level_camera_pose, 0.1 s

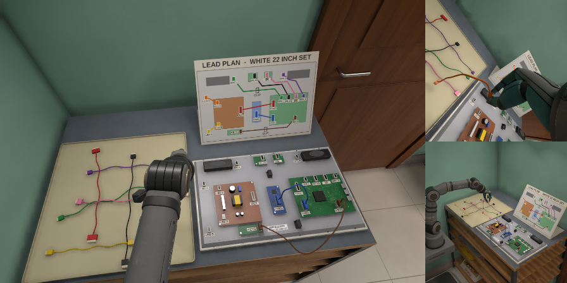R -70 558 303, 15 99 4, -11 -2 99, 2, tips 12 29 104, 13 49 106, 5 38 53. Base. Camera 1601, 0 81 59, 100 0 0
R483640326515599504489498599002t500500500i500500500m500500500 B500500500

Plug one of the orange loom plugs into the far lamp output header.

R484642326515599503490498599001t501512496i502488496
